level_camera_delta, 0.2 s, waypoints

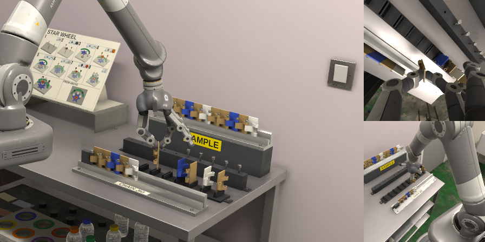R -26 626 1808, 16 99 2, 99 -16 7, 0, tips 0 -12 175, 30 101 174, 0 9 177, -30 101 174. Base. Camera 775, 2 29 96, 100 -8 0

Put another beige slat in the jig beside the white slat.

R480500460500426501500t500522489i500498501m500465479r500498501 B500500500
